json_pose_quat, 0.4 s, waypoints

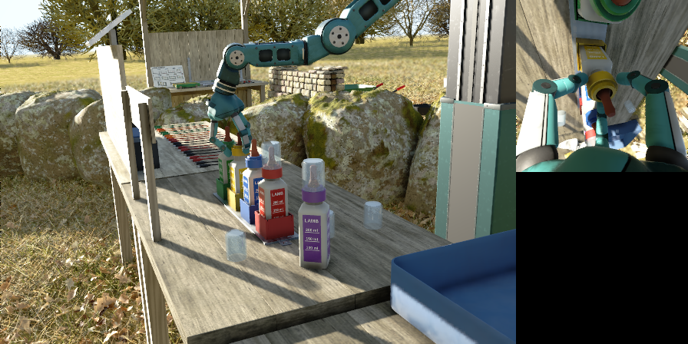R 592 -132 972, -25 11 -96, -88 38 28, 50, tips 0 -33 152, 29 17 152, -29 17 152. Base. Camera 1002 1095 1250, -34 -90 -26, -93 36 -5
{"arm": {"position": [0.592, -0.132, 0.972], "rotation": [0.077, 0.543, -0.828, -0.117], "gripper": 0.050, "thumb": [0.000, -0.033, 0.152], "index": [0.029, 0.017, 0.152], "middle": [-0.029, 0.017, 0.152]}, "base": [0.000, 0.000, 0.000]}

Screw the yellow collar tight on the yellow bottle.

{"arm": {"position": [0.591, -0.132, 0.973], "rotation": [0.064, 0.440, -0.887, -0.126], "gripper": 0.028, "thumb": [0.000, -0.013, 0.144], "index": [0.003, 0.002, 0.141], "middle": [-0.003, 0.002, 0.141]}}
